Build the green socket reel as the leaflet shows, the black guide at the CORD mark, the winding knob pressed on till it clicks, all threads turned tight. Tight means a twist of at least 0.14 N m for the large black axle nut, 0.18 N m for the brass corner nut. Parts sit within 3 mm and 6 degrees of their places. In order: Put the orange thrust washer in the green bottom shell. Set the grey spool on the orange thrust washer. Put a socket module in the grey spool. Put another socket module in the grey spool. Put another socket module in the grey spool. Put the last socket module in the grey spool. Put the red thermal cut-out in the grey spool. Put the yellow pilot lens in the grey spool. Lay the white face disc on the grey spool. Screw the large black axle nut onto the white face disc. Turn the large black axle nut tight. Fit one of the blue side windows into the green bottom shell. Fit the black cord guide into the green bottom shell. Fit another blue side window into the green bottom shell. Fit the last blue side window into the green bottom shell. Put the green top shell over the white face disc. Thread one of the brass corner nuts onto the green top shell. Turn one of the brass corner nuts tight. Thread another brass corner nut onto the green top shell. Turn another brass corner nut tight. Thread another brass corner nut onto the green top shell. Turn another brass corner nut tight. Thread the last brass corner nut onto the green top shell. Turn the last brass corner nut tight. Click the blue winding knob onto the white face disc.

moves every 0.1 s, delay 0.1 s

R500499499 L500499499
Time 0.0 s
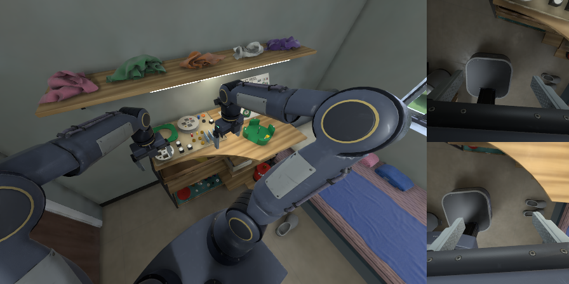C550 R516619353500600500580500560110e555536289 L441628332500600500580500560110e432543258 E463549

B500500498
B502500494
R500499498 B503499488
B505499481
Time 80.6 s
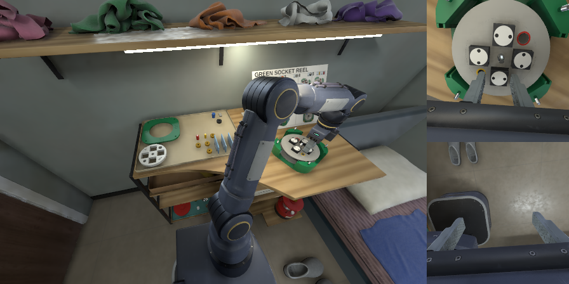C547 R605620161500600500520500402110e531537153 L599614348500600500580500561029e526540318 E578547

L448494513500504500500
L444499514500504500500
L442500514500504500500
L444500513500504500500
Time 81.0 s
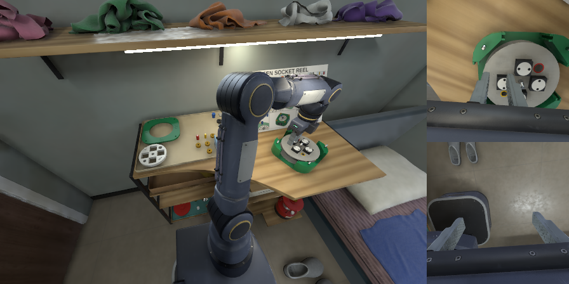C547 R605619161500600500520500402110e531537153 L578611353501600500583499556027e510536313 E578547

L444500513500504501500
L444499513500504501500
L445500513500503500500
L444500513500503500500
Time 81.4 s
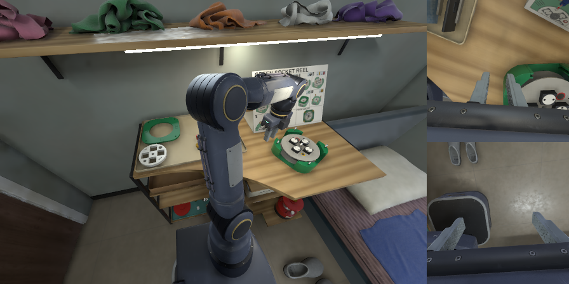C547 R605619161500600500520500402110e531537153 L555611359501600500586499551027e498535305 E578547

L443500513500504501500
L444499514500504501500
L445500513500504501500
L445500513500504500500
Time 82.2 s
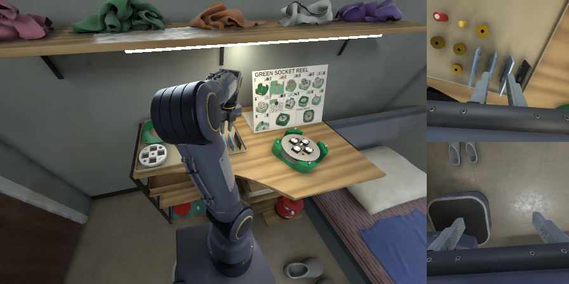C547 R605619161500600500520500402110e531537153 L509612370500600500591500541027e491535296 E578547

L445501514500504500500
L446503513500504501500
L452508511501504501500
L469516508
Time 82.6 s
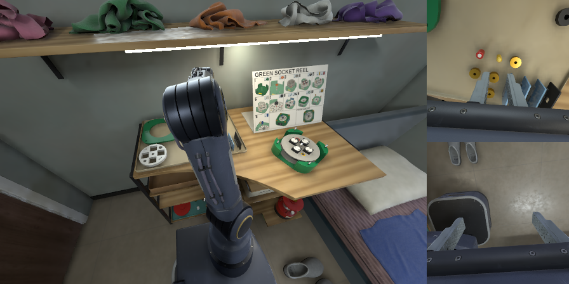C547 R605619161500600500520500402110e531537153 L486613376500600499593500536027e496535302 E578547

L485521504
L496515501
hold
L499500500500500500500
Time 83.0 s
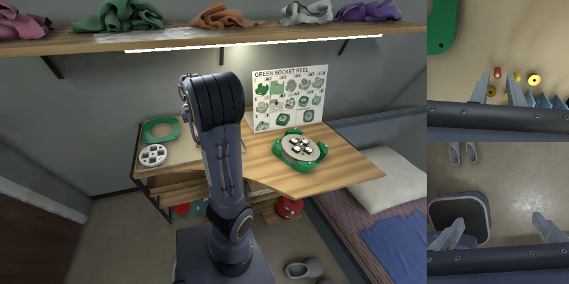C547 R605619161500600500520500402110e531537152 L480619377500600500594500535027e501535306 E578547

hold
L500500500
hold
hold
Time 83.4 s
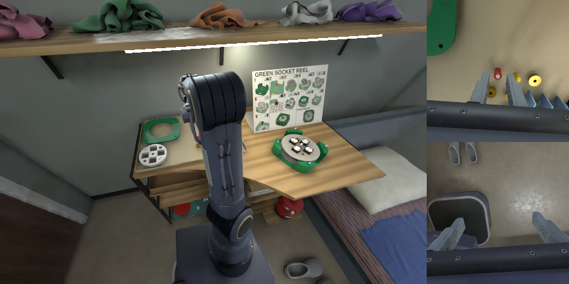C547 R605619161500600500520500402110e531537153 L480619377500600500594500535027e502535306 E578547

hold
L501500499
hold
hold
L500499500
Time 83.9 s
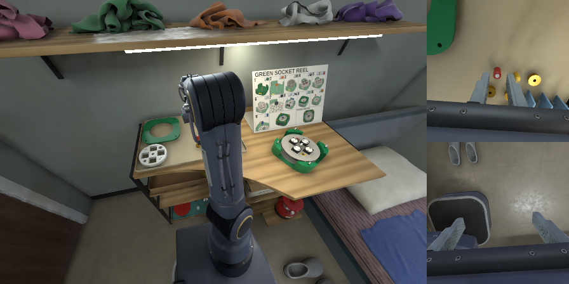C547 R605619161500600500520500402110e531537153 L480619377500600500594500535027e501535306 E578547

hold
L500504500
L499512501
L499517501
L499517500
L499512499
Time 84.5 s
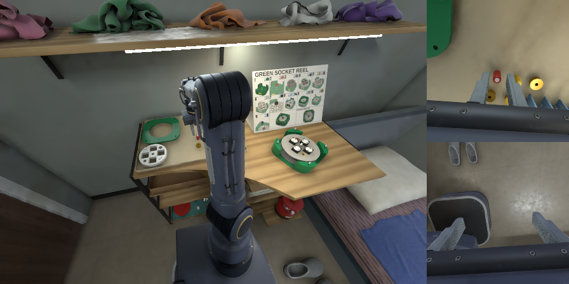C547 R605619161500600500520500402110e531537153 L480623377500600500594500535027e505536309 E578547

hold
L500501500
hold
L500500500500500500473
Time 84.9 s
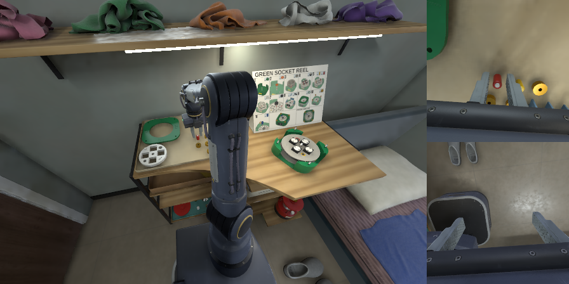C547 R605619161500600500520500402110e531537153 L480627377500600500594500535027e507536312 E578547

hold
hold
hold
hold
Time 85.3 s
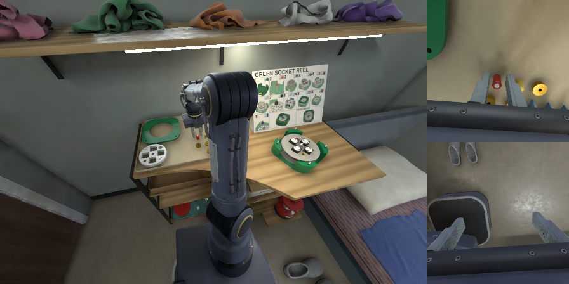C547 R605619161500600500520500402110e531537153 L480627377500600500594500535014e507536312 E578547

hold
hold
hold
L499491499
L501482499
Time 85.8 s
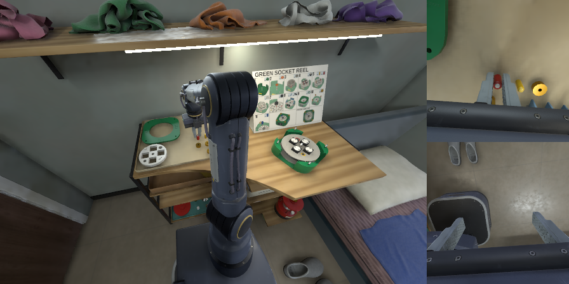C547 R605619161500600500520500402110e531537152 L480626377500600500594500535013e506536311 E578547

L509471499500501500500e470496477
L519465498500502500500
L535471496500504500500
L547484495500506500500
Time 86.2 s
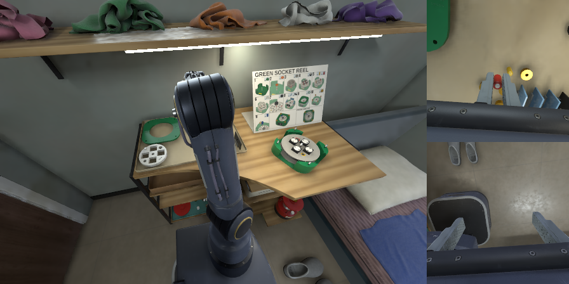C547 R605619161500600500520500402110e532537153 L488614377500600500595500532013e494535301 E578547

L557492495500507500500
L556493495499506499500
L556494494499506499500
L556494494500507499500
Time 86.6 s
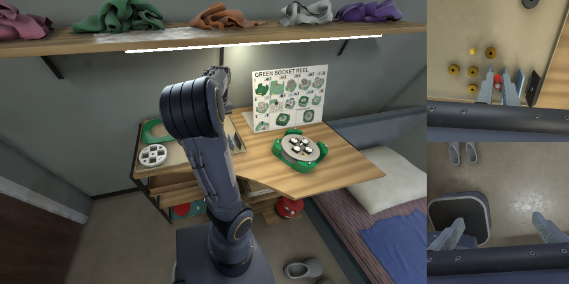C547 R605619161500600500520500402110e531537153 L511610375500600500597500523013e492535301 E578547

L556494495500507500500
L556494495500506500500
L556494495500506499500
L556494494500507499500
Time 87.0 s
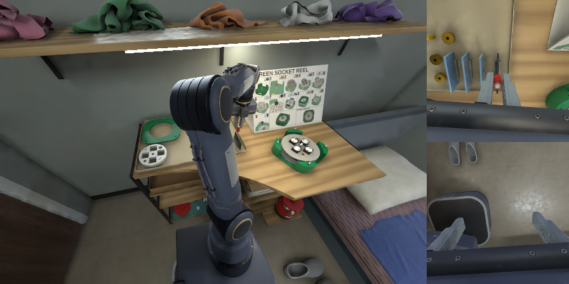C547 R605619161500600500520500402110e531537153 L535608373500600500599500514013e497535305 E578547

L556494495500507500500
L557495495500507500500
L556496494500507499500
L557497494500507499500
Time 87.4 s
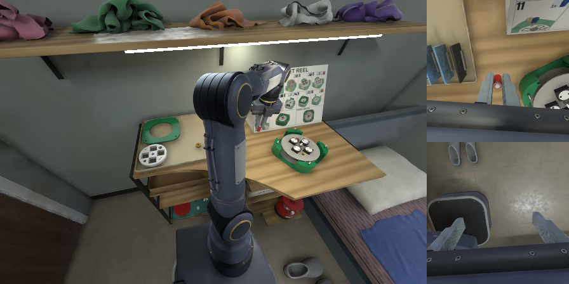C547 R605620161500600500520500402110e531537153 L558606370500600500600500504013e508536312 E578547

L556498495500506499500
L557498495500506500500
L557498494500507500500
L556499494500507499500
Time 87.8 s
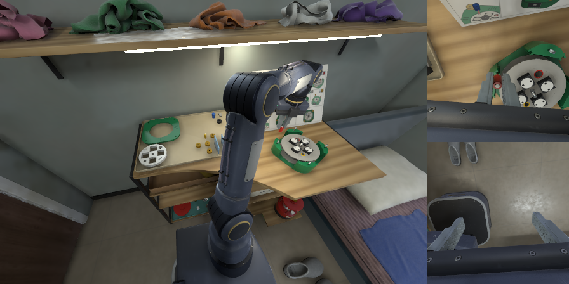C547 R605620161500600500520500402110e531537153 L582605368499600500600501495013e524539317 E578547

L550499495500506499500
L541500496500505499500
L524506497
L509511499
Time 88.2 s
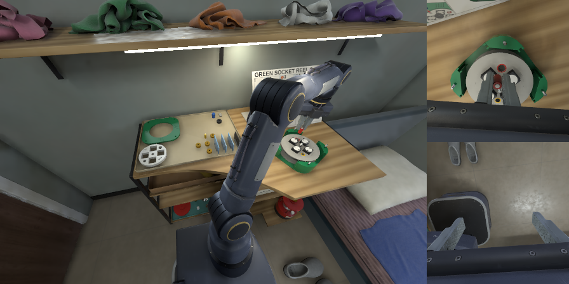C547 R605620161500600500520500402110e531537152 L599607366500600499599500487013e537544319 E578547

L499508500
hold
L499499500
hold
L499501500
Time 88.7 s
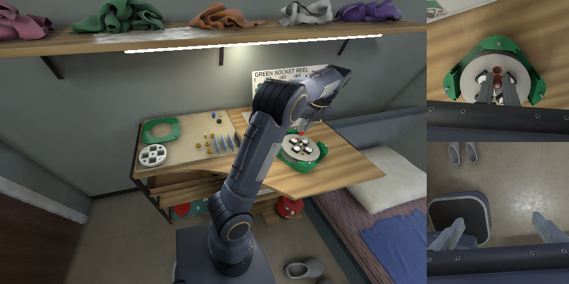C547 R605620161500600500520500402110e531537152 L599609367500600500599500488013e537544320 E578547

L499507500501500500500
L499513500
L499515500
L499514500
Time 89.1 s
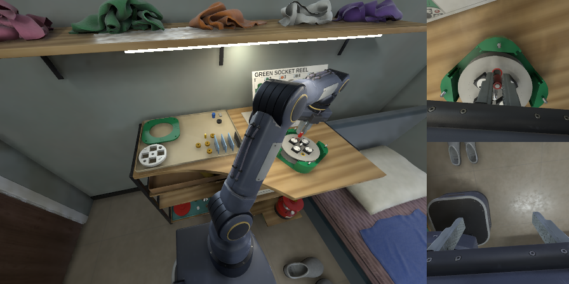C547 R605620161500600500520500402110e531537153 L599613367500600500599500488013e537544320 E578547

L499511500
L499508500
L499506500
L499505499
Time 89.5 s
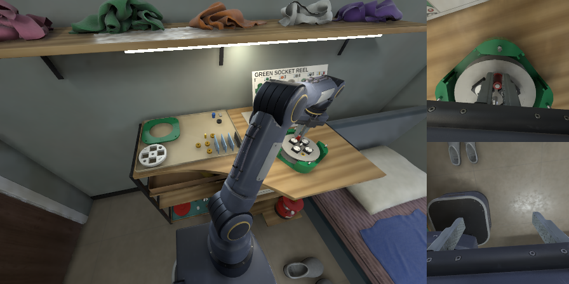C547 R605620161500600500520500402110e531537152 L599617367500600500599500488013e538544320 E578547

L499505499
L499505500
L500504500
hold
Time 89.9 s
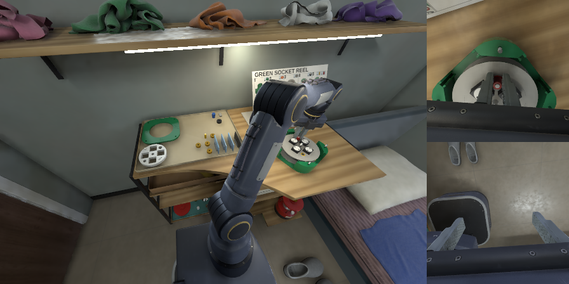C547 R605620161500600500520500402110e531537152 L599620367500600500599500488013e538545320 E578547

hold
hold
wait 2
L498499499
hold
